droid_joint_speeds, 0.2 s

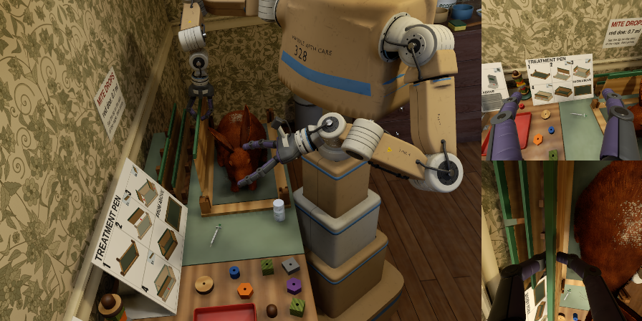R joints 100 63 -119 125 -71 -14 2, 305 -393 235, 10 -7 -99, -83 55 -12, 2, tips 0 -22 144, 0 -3 142. L joints 18 30 -21 130 -47 -42 153, 443 100 377, 71 -60 -37, -65 -76 0, 126, tips 0 75 146, 0 -74 147. Torso joints 682. Base. Camera 838 766 984, -40 -69 -61, -81 57 -12

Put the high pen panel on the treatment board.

[-0.06, -0.01, -0.01, -0.05, 0.06, -0.02, -0.09, 1.00, 0.000, 0.000, 0.000, 0.000, 0.000, 0.000, 0.00, 0.00, 0.00, 0.00, 0.00, 0.00, 0.00, 0.00, 0.000, 0.000, 0.000, 0.000, 0.000, 0.000, 0.000, 0.000, 0.000, 0.00]
